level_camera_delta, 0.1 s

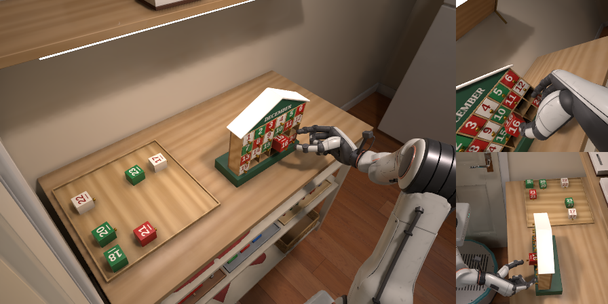R 300 726 809, -94 26 23, 27 14 95, 52, tips 21 16 177, 21 117 178, 9 62 105, -14 57 93, -31 55 84. Base. Camera 852, 4 71 71, 100 -6 0

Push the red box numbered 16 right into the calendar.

R487508514499502502499t499501500i500500500m500500500r500500499l501501499 B500500500
